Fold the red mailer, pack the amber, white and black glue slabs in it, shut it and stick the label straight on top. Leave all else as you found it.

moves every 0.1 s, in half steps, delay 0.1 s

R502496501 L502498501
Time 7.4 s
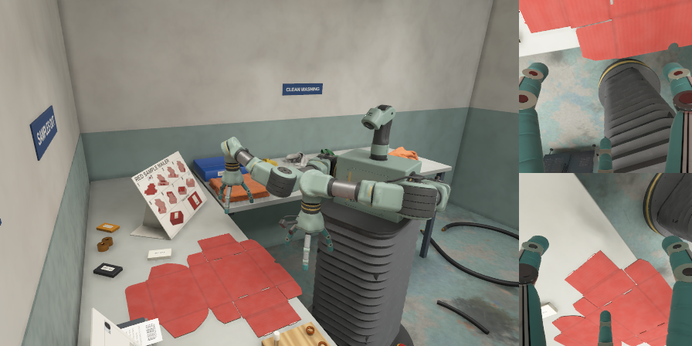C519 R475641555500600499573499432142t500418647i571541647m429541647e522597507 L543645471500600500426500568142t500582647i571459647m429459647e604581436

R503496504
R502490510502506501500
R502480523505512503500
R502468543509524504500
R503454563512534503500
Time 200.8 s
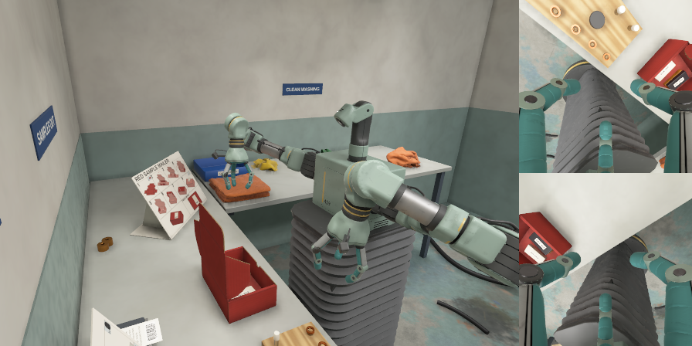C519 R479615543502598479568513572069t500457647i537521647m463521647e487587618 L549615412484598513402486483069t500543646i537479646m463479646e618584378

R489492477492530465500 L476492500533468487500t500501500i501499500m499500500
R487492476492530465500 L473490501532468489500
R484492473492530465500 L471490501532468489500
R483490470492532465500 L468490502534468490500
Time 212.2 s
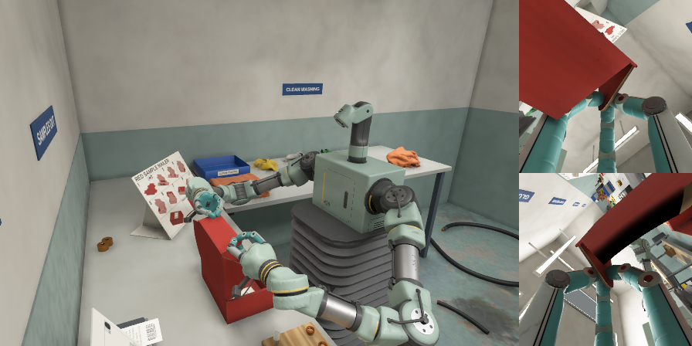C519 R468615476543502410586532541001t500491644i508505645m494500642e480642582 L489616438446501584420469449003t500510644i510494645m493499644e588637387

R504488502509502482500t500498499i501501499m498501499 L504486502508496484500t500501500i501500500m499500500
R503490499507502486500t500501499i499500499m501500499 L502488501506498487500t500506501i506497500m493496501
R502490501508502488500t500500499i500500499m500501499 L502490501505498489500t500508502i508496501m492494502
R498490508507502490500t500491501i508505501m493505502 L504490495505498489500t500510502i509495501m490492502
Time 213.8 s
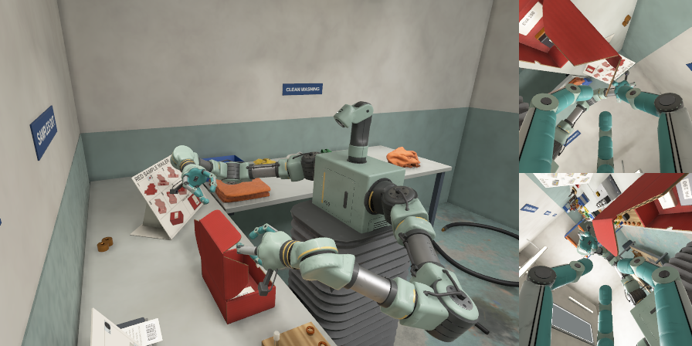C519 R457603490550530419573536558037t500473646i523513646m477513646e472617584 L497611425439536571421475445036t500526646i523487646m478487647e598617379

R471488504512482544500 L506492501458490491500
R471492506512480544500t500499500 L508492502458490491500t500501500m499500500
R472498507512480544500 L508494502457490493500
R473502505512480544500 L512494499457490493500
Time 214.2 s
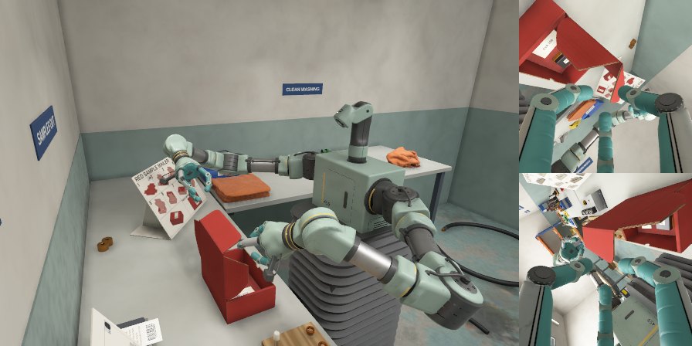C519 R452602491549548427555548569038t500473646i523513646m477513646e469605578 L498611425438555556422466447037t500527646i523487646m477487647e598608378

R476508504512482545500 L514494498457490493500
R480522504512480545500i501500500m499501500 L514494498458490491500i501499500
R483542503514480544500 L514496498458490491500
R487566505514480544500 L513516500458490491500t500501500m499499500
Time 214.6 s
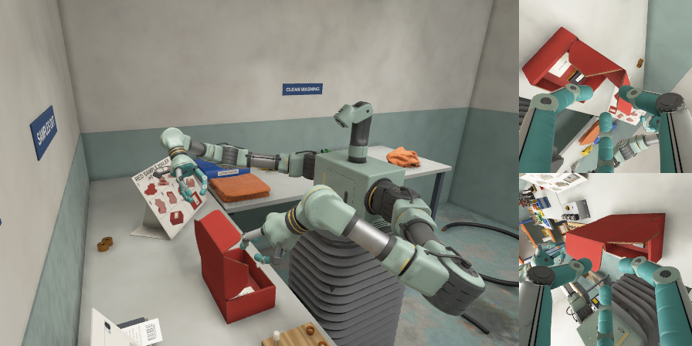C519 R447605491542565436534554577038t500472646i523514646m477514646e469596574 L500611424438569537423457453038t500527646i523487646m477487647e597600378

R488588503512480544500 L512550499457490493500
R492584503510484536500 L509562500465492494500
R496556503507490523500 L506546501i501500500
hold
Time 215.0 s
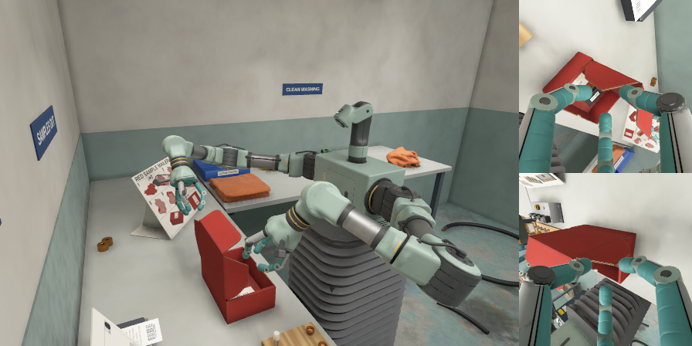C519 R445619492532578445513554583039t500472646i524514646m476514646e469597575 L501619423440578517424450459040t500528646i524486646m476486647e594595378

hold
hold
hold
R509512491501502498500t500502500i498499500m502499500 L487512505501498498500t500498500i498501500m502501500
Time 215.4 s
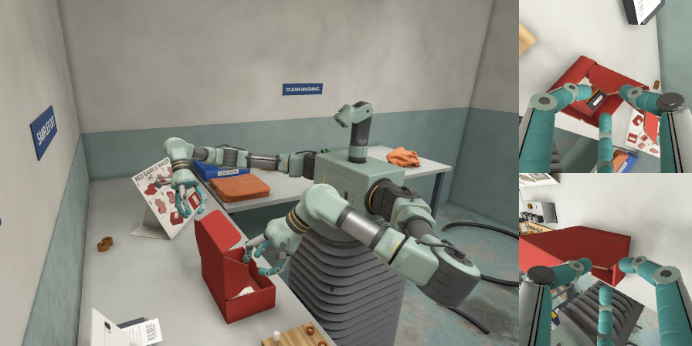C519 R445620492530579446510553584039t500472646i524514646m476514646e469598575 L502621423440578515424449460040t500528646i524486646m476486647e594596378

R515526483501504498500t500503499i496498499m504497499 L472526507504496497500t500497499i496502499m505503498
R519534478501504498500t500503500i498499500m502499500 L465534508504496497500t500498500i498501500m503502500
R518532480t500502499i497498499m503498499 L468532507t500498500i498501499m503502499
R517526484t500507498i491495497m508495497 L476526509501498498500t500494498i492505497m508505497
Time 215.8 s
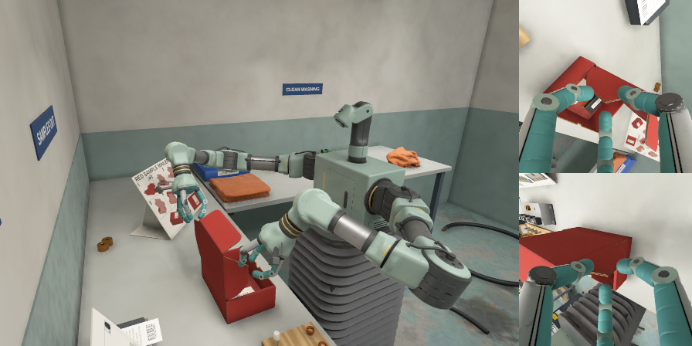C519 R446625489529579446512553584034t500475646i522512646m479512646e469600575 L497625423441579516424451458034t500526646i522487646m479488646e591597379

R516522485498502499500t500503501i497498501m503498501 L482522509t500496501i497502501m503502501
R513520486i498499501 L485520508t500497501m502501501
R512518488t500501502i500500502m500500502 L488518507t500499501i500500502m500500502
R509512491500500500500t500503499i496498499m504498499 L491512505i498501500m502501500
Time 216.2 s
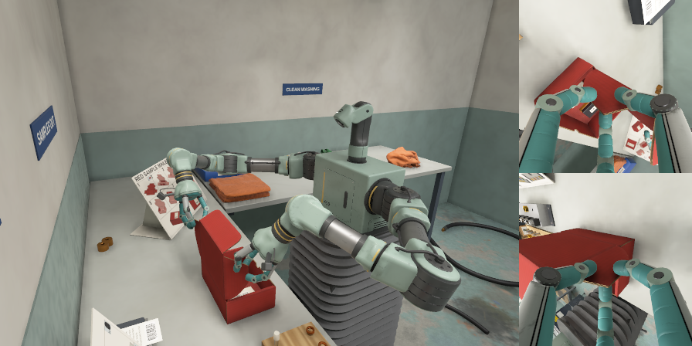C519 R448629486529579446513553584026t500479647i518510646m482510646e469604574 L494629425441579515424452457026t500522647i519489646m482490646e587599380

Rt500509496i489494495m511494495 Lt500493497i491505496m509505496
Rt500503499i497499499m503498499 Lt500498500i497502499m503502499
Rt500505499i495497498m506497498 Lt500494498i493504497m507504497
Rt500496502i504502502m496502502 Lt500501502i503498502m497498502
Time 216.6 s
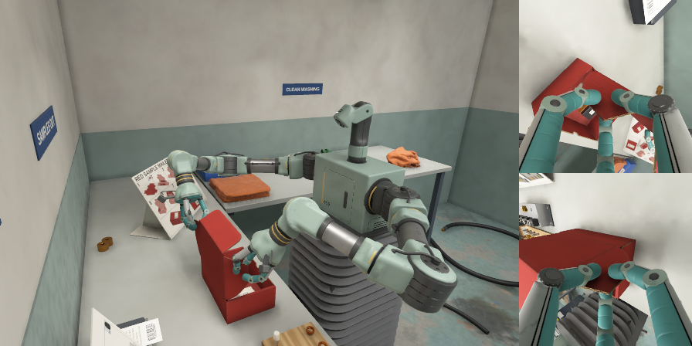C519 R449630485529579446513553584012t500484645i512507644m489507644e469605574 L493630425441579515424452457016t500517645i513492645m487493645e586600380

Rt500503499i496498498m504498498 Lt500497499i496502499m504502499
Rt500508497i489494495m510494495 L501496503t500492496i489506494m511506494
Rt500511494i486492492m514492492 Lt500486493i482510489m518510489
Rt500507497i490495495m510494495 Lt500490495i487508492m514508491
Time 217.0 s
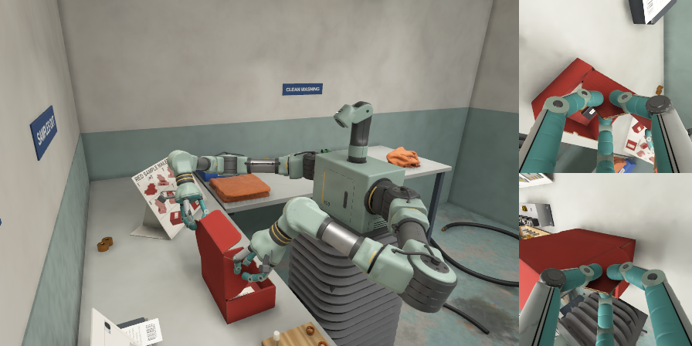C519 R449630486529579446513553584005t500488644i508504643m491505643e469605574 L493631425441579516424452457005t500512643i509496643m491495643e586600380

R504496502t500501499i497500499m504498498 Lt500497499i493502498m509506495
Rt500502499i495499498m507496496 L504496502t500495498i491502496m513508492
Rt500504498i494499497m508496495 Lt500493497i490502495m514509491
R504496502t500506498i492497496m510495495 Lt500492496i488502494m515509490
Rm510494495 Lt500492496m515510490
R504498502i492497496 L503498504t500492496
Rt500506497i491497495m511494494 Li487502493
R505498503m511494493 Lm516510489
